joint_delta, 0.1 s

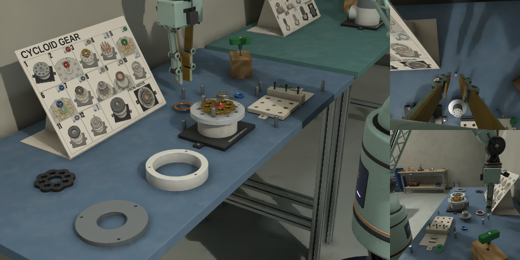R joints 20 32 111 2 39 12, 681 -236 84, -2 2 -100, -55 -83 -1, 30. Torso joints 31. Base. Camera 363 1304 653, 16 -88 -44, -99 -17 -2

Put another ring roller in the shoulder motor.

R498504510485474515500 B500500500
